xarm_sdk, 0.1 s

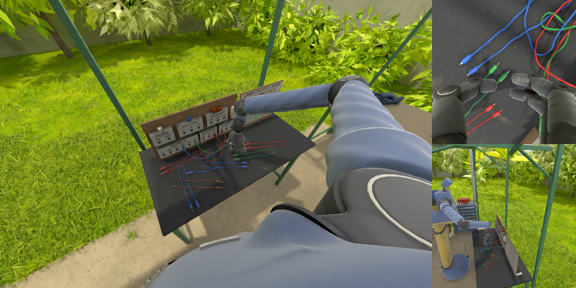R 673 -422 91, 1 -2 -100, 89 46 1, 24, tips 0 -24 158, 15 23 160, -15 22 160. Base. Head -23 49. Camera 129 -40 909, 60 -26 -76, -40 -92 0
arm.set_servo_cartesian([672.9, -422.0, 91.4, 179.7, 1.2, 117.3])
arm.set_gripper_position(134)
arm.move_thumb(0.0, -23.9, 158.4)
arm.move_index(15.2, 22.8, 160.2)
arm.move_middle(-15.2, 22.4, 160.0)
base.move(0.0, 0.0, 0.0)
head.move(-23.3, 48.8)

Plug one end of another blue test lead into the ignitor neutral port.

arm.set_servo_cartesian([642.2, -439.7, 71.1, 179.7, 0.3, 98.0])
arm.set_gripper_position(133)
arm.move_thumb(0.0, -23.8, 158.4)
arm.move_index(15.2, 22.6, 160.5)
arm.move_middle(-15.2, 22.3, 160.1)
